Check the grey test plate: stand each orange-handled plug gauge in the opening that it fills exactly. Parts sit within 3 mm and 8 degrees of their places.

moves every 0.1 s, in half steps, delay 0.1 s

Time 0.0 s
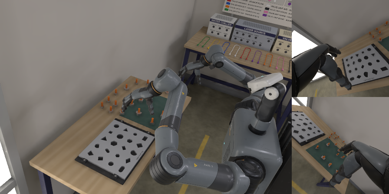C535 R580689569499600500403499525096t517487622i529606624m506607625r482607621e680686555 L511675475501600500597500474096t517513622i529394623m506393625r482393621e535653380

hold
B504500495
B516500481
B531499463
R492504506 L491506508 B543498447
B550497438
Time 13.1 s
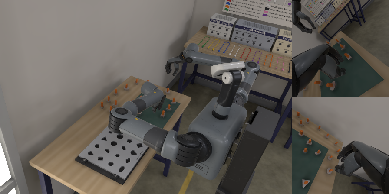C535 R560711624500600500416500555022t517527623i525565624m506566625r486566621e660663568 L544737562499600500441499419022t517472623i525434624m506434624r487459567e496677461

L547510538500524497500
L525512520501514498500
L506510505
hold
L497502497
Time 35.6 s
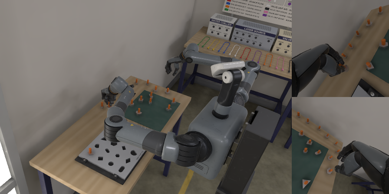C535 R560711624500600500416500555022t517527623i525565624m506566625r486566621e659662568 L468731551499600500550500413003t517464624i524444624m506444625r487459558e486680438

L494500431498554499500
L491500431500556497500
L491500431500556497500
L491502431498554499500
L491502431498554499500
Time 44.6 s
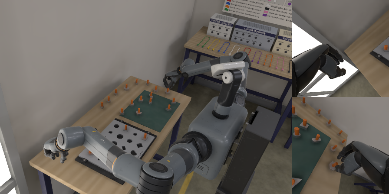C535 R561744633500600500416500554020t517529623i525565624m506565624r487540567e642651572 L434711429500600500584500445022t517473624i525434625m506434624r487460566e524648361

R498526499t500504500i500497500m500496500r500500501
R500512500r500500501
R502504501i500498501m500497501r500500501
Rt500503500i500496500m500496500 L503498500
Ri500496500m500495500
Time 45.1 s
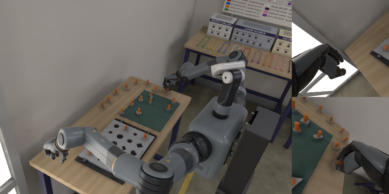C535 R561748633500600500416500554011t517534623i525561625m506560625r487540567e639651573 L434711429500600500584500445022t517473624i525434625m506434624r487460566e524648361

Rt500504500i500495500m500495500 L500500500
Rt500499500i500495500m500495500
Rt500501499i500499499m500499499
Rt500506498i500499499m500499498r500500498
Rt501512497i500498499m500498498r500500497
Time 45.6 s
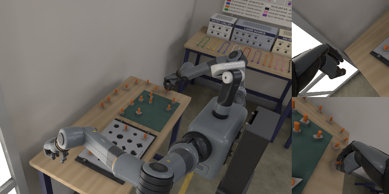C535 R561748633500600500416500554007t517535623i524558624m506557624r487540566e639651573 L434711429500600500584500445022t517473624i525434625m506434624r487460566e524648361

R500494500t501510497i500497499r500500497
R500476500i500495498m500495498r500500497
R498454496r500500497
R489434476500496500500r500500497
R475426451500492500500r500500497
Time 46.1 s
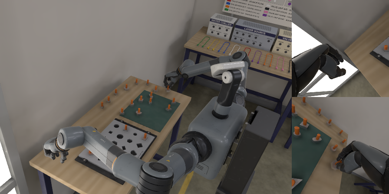C535 R559737630500600500415500553004t517537623i524558624m506557624r487540561e647653571 L434711429500600500583500445022t517473624i525434625m506434624r487460566e524648361

R460446429500490500500
R450474413498490499500r500501497
R443492405498490499500
R443500402500490500500
R444500401500490500500r500501499
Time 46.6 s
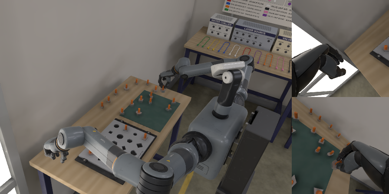C535 R547732608501600500411500545004t517537623i524558624m506557624r487541558e650654571 L433711429500600500583500445022t517473624i525434625m506434624r487460566e524648361

R444498401499490502500
R443500402499490502500
R445500403499490502500
R443500402499488502500e443470500
R445500403500488500500 Le500504497
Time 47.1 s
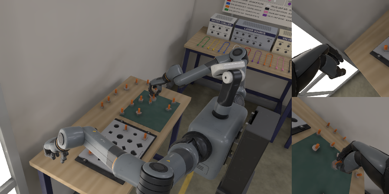C535 R531732581500600500407500536004t517537623i524558624m506557624r487542557e636644570 L434711429500600500584500445022t517473624i525434625m506434624r487460566e524647361

R446500402499490502500
R444500401499490502500
R443498402499490502500
R445498403499490502500
R446498405500490500500e427492485
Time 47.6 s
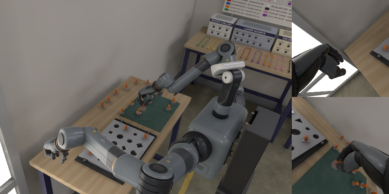C535 R516732554500600500404500527004t517537623i524558624m506557624r487542557e615638567 L434711429500600500584500445022t517473624i525434625m506434624r487460566e524648361

R449500404500490500500e440532508
R461498424499492502500e464556525
R484496466e490538518
Re502512507
hold
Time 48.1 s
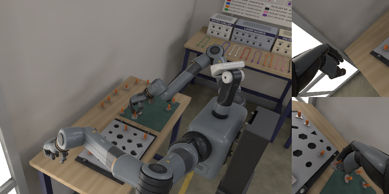C535 R508732539501600500402501522004t517537623i524558624m506557624r487542557e606645570 L434711429500600500584500445022t517473624i525434625m506434624r487460566e524648361

R500498500499498502500
hold
hold
hold
R502500501
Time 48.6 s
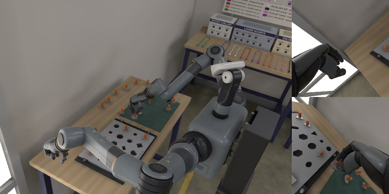C535 R508732539500600499402500521004t517537623i524558624m506557624r487542557e607645570 L434711429500600500584500445022t517473624i525434625m506434624r487460566e524648361

R505494504
R512484510e518482494
R532480524502500501500e539470493
R565486537e574484504
R586498537503500500500e595510516
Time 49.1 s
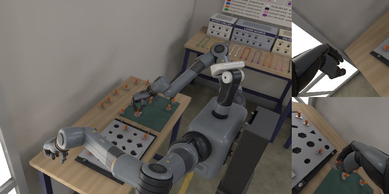C535 R515729544499600500402499521004t517537623i524558624m506557624r487542557e616641570 L433711429500600500584500445022t517473624i525434625m506434624r487460566e524648361

R590510519503500500500e594530517
R583520503502500501500e585546515
R561548498503500503500e550542512
R537578499e499518507
R517576498e471502504 L498502499500498500500
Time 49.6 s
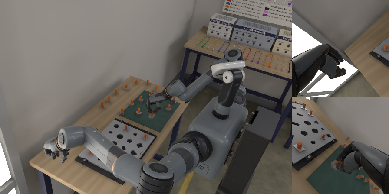C535 R534739546497600503402497522004t517537623i524558624m506557624r487542557e633650573 L434711429500600500583500445022t517473624i525434625m506434624r487460566e524648361

R504556498501500498500e463498504 L498502499
R501530498e477498502
R503508500e494500501 L500498500
Re503500500
hold
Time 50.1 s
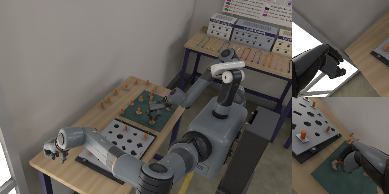C535 R535746546498600503402497522004t517537623i524558624m506557624r487542557e628650574 L434711429500600500584500446022t517473624i525434625m506434624r487460566e524648361

R500500500
R500504500
R500508500
R500510500
R500498500
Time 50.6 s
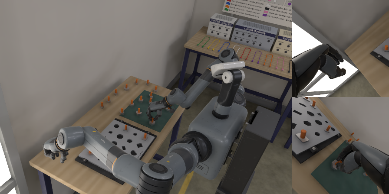C535 R535747546498600503402497521004t517537623i524558624m506556624r487542557e627650574 L434711429500600500584500446022t517473624i525434625m506434624r487460566e524648361

hold
hold
hold
hold
hold
Rt500506498i500497499m500497499
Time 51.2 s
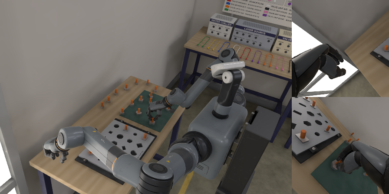C535 R535747546498600503402497522004t517537623i524558624m506556624r487542557e627650574 L434711429500600500584500446022t517473624i525434625m506434624r487460566e524648361

R500498500t500502500i500499500m500499500e497492497
R500496500t500499500i500501500m500501500e495488496
Rt500499500i500501500m500501500e495492496
R501496498t500498500i500502500m500502500
R500494500t500498500i500502500m500502500
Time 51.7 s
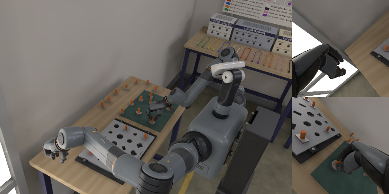C535 R535746546498600503402497521008t517535623i525560624m506558625r487542557e627648573 L433711429500600500584500446022t517473624i525434625m506434624r487460566e524648361

R500480500t500495500i501506500m500507500r500499502
R500464497t500495500m500508499r500499505e527502499
R500456497t500495500m500505500r500499505e540522504
R502472501r500499506e532522505
Rr500499505
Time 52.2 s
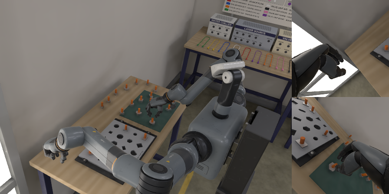C535 R535738546498600503402497521021t517528623i525566624m506566624r487540564e633650573 L434711429500600500584500446022t517473624i525434625m506434624r487460566e524648361

hold
hold
hold
hold
hold
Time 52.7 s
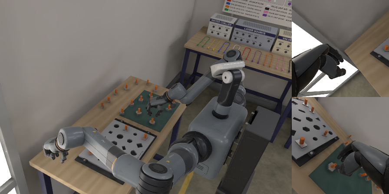C535 R535739546498600503402497521021t517528623i525566624m506566624r487540566e633651573 L433711429500600500584500446022t517473624i525434625m506434624r487460566e524648361

hold
R502500501
hold
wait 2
R500498503
R500496513503500500500
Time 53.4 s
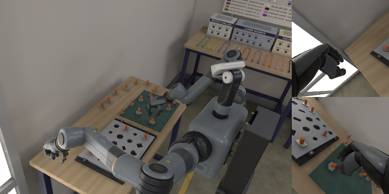C535 R535738546498600503402497521021t517528623i525566624m506566624r487540566e634651573 L433711429500600500584500446022t517473624i525434625m506434624r487460566e524648361

R503492525506502499500
R505488538508504499500
R508484550511506496500
R512478561514506496500
R515474567515506494500e532496492
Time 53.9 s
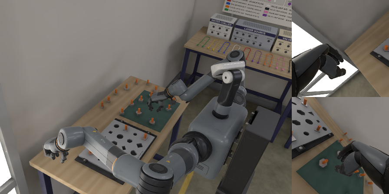C535 R537734560500599513403497525021t517528623i525566624m506566624r487540566e640651573 L433711429500600500584500446022t517473624i525434625m506434624r487460566e524648361

R519472572513506493500e530498491
R523470573513506493500e535506492
R527472571510506490500
R531472564508502491500
R531476554504500488500
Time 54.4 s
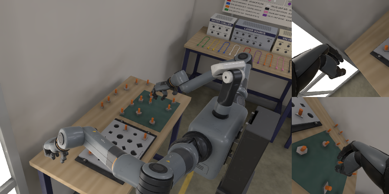C535 R543727578507597522404501528021t517528623i525566624m506566624r487540566e650654570 L433711429500600500584500446022t517473624i525434625m506434624r487460566e524648361

R529480544500496487500e528534500
R523484529494490488500e527546504
R516488513490484490500e521552506
R510496498486478491500e509550508
R500498484485470493500e501554511
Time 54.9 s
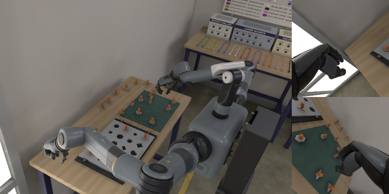C535 R549724583514598516402512513021t517528623i525566624m506566624r487540566e656666571 L434711429500600500584500446022t517473624i525434625m506434624r487460566e524648361

R490496468484464495500e490556515
R483496458483458496500e480556518
R478496448483454499500e471552517
R474494440486452501500e465544518
R472490436487450503500
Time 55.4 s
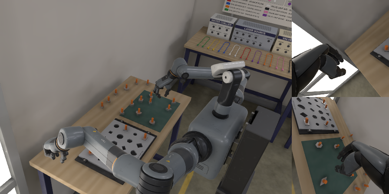C535 R543723569510599508406512469021t517528623i525566624m506566624r487540566e650681576 L434711429500600500584500446022t517473624i525434625m506434624r487460566e524648361

R471484435486450504500
R475484436488450506500
R480484440489454507500e457524512
R483484445492460506500e466512511
R487486453493464505500e464508509
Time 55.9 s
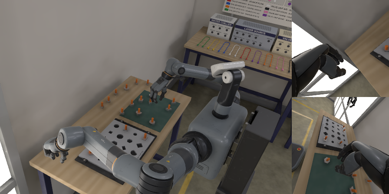C535 R537718553503600503425504434021t517528623i525566624m506566624r487540566e638688580 L433711429500600500584500446022t517473624i525434625m506434624r487460566e524648361

R490488461495470503500e468510508
R493490471496478505500e476508504
R497494482497486503500e487504503
R499496492
hold
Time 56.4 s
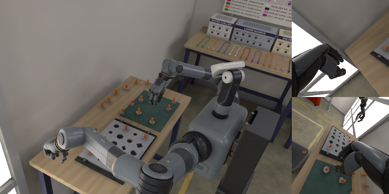C535 R536716546500600500439500421021t517528623i525566624m506566624r487540566e633689581 L434711429500600500584500446022t517473624i525434625m506434624r487460566e524648361

hold
hold
R499520502
R499544502
R500572500
R500588500
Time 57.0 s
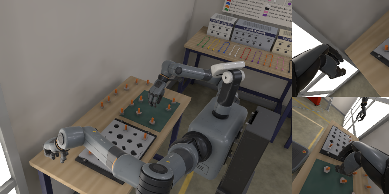C535 R535725546500600500438500421021t517528623i525566624m506566624r487540566e634692580 L433711429500600500584500446022t517473624i525434625m506434624r487460566e524648361

R502582501
R502562501
R501538498
R500516500
R500506500
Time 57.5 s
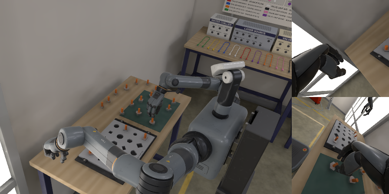C535 R535740546500600500438500421021t517528623i525566624m506566624r487540566e636698579 L433711429500600500584500446022t517473624i525434625m506434624r487460566e524648361

hold
R500502500
hold
hold
hold
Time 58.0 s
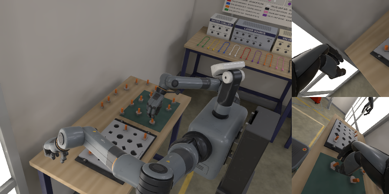C535 R535740546500600500438500421021t517528623i525566624m506566624r487540566e636698579 L433711429500600500584500446022t517473624i525434625m506434624r487460566e524648361

R496510499
R490522497t500501500i500499500m500498500
R493528497t500502500i500499500m500499500
R498526499t500506499i500498500m500497499r500501498
R500518500t500503500i500497500m500496500r500500501
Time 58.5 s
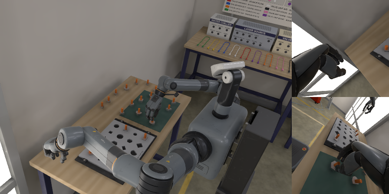C535 R534746546500600500438500421018t517530623i525565624m506564624r487540566e634701578 L433711429500600500584500446022t517473624i525434625m506434624r487460566e524648361

R500510500i500496500m500496500r500500501
Rt500501501i500496500m500496500
Rt500502500i500496500m500496500
Rt500503500i500496500m500496500
Rt500504500i500496500m500496500
